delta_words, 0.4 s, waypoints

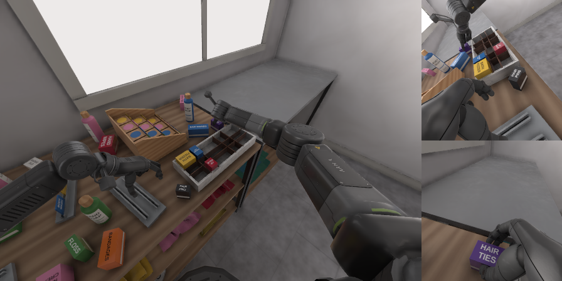R 48 505 680, -35 87 36, 72 0 69, 38, tips 15 19 125, 24 72 126, 6 73 126, -10 40 66, -21 39 59. L -206 476 281, 10 99 -9, -64 -1 -77, 77, tips 15 -1 124, 24 -93 125, 7 -92 125, -10 -41 66, -21 -39 60. Base. Head -15 40. Camera 559, 1 69 72, 100 -2 0

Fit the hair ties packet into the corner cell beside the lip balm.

R left 1 up 16 tipaway 0 close 16t501512499i499494499m500494498r500500495l501501495 L right 0 open 1t500500500i500500500m500500500r500500499l501500500 B500500500
